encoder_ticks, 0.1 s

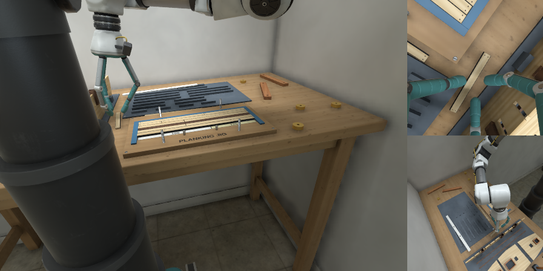R joints 30 30 -58 106 -133 89 142, 355 2 861, -2 16 -99, -11 98 17, 29, tips 0 -21 199, 18 10 200, -18 11 200. Torso joints 527. Base. Camera -242 -130 1070, 86 -17 -49, -23 -97 -6
2394,2385,1385,3255,533,3063,3669,29,0,-21,199,18,10,200,-18,11,200,527,0,0,2048

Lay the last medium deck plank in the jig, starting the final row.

2392,2385,1384,3250,531,3057,3667,29,0,-21,199,18,11,200,-18,11,200,527,0,0,2048
